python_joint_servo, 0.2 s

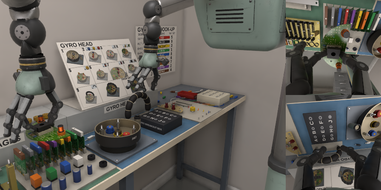R joints 93 34 -108 113 -70 -3 81, 455 -118 179, 0 8 -100, 5 100 8, 36, tips 0 -28 145, 23 102 129, 0 26 146, -23 102 129. L joints 108 67 -126 115 -69 -1 -135, 432 371 182, -1 -1 -100, -2 -100 1, 28, tips 0 24 144, 23 -77 145, 0 -22 146, -23 -80 145. Torso joints 848. Base. Camera -135 651 427, 60 -75 -28, -78 -63 0
right.servo_j([1.622, 0.590, -1.881, 1.977, -1.216, -0.060, 1.415])
right.gripper.move(0.036)
right.move_thumb(0.000, -0.028, 0.145)
right.move_index(0.023, 0.102, 0.129)
right.move_middle(0.000, 0.026, 0.146)
right.move_ring(-0.023, 0.102, 0.129)
left.servo_j([1.878, 1.166, -2.194, 2.012, -1.206, -0.022, -2.361])
left.gripper.move(0.028)
left.move_thumb(0.000, 0.024, 0.144)
left.move_index(0.023, -0.077, 0.145)
left.move_middle(0.000, -0.022, 0.146)
left.move_ring(-0.023, -0.080, 0.145)
torso.move(0.848)
base.move(0.000, 0.000, 0.000)

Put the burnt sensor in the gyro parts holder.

right.servo_j([1.595, 0.461, -1.843, 1.946, -1.227, -0.076, 1.513])
right.move_index(0.023, 0.102, 0.130)
right.move_middle(0.000, 0.027, 0.147)
left.servo_j([1.880, 1.168, -2.193, 2.013, -1.208, -0.021, -2.362])
left.gripper.move(0.013)
left.move_thumb(0.000, 0.010, 0.140)
left.move_middle(0.000, 0.000, 0.137)
